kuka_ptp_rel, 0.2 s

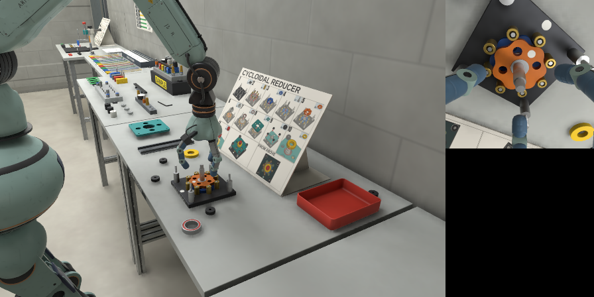R joints 39 42 102 11 34 -130, 392 -306 879, 2 6 -100, 15 99 7, 75, tips 0 -47 147, 41 24 147, -35 20 146. Torso joints 318. Base. Camera -131 -946 1305, 62 67 -42, 73 -68 0

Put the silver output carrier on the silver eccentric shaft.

PTP_REL {A1 -1.38, A2 -1.28, A3 1.12, A4 -4.81, A5 -1.31, A6 5.42}
GRIP(75.4)
SET_thumb({thumb_x 0.0, thumb_y 0.9, thumb_z 0.0})
SET_index({index_x -1.1, index_y -0.7, index_z 0.0})
